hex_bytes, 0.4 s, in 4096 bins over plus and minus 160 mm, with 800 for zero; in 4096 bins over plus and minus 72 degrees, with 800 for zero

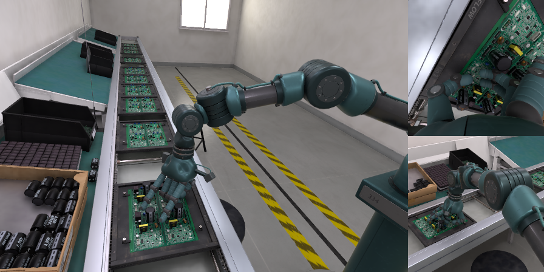R -35 499 555, -5 99 -14, -57 -14 -81, 11, tips 0 -15 128, 35 103 129, 12 14 131, -12 14 131, -35 103 129. Camera 562, 4 45 89, 100 -9 0

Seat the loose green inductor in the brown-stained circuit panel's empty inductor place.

8017FE80B800800800E578007F4803800800800800800800800800800800800800
